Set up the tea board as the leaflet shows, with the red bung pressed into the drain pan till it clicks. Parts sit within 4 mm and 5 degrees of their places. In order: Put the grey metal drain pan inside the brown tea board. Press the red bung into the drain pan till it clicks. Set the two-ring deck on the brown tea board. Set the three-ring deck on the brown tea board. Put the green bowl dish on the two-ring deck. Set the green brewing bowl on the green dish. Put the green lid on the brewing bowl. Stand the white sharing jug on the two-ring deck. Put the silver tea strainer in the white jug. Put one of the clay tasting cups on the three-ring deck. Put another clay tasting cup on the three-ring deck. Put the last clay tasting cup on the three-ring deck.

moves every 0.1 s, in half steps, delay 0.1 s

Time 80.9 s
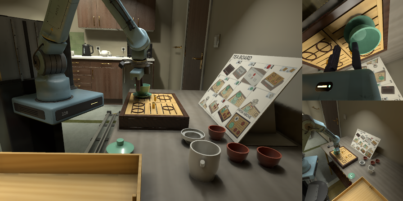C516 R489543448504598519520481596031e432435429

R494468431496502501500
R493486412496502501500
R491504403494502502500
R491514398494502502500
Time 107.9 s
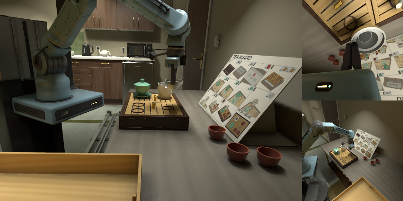C516 R522531420500600500526500597002e448448426

R481472596
R483478586
R485486572
R488496560
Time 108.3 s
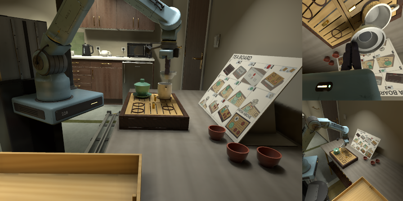C516 R517526439500600500526500597002e444440436

R491504547
R495512526
R499514508
R500510503
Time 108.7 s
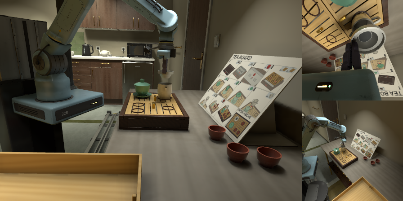C516 R516527448499600500525500597002e443439440

hold
R500502500
hold
hold
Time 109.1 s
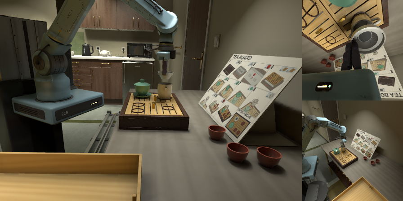C516 R516528448499600501525500597002e444439440

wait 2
R499512498
R499524496
R500532497
R500532500
